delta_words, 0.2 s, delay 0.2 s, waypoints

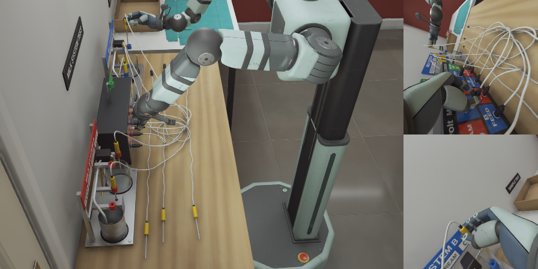R -288 808 1521, -85 1 -52, -52 1 85, 7, tips 12 29 104, 19 49 105, 5 49 105, -9 36 47. L -202 941 1049, -33 94 -3, 12 1 -99, 0, tips 15 -33 104, 13 -51 106, 6 -36 55, -8 -32 49. Base. Camera 1039, 1 68 73, 100 -1 0

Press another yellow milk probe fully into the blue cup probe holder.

R right 16 up 20 near 2 tipaway 1 close 7t501518493i499491497m500491496r500500500 L left 3 up 1 tipaway 0t500487495i502513496m500500500r500500500 B500500500
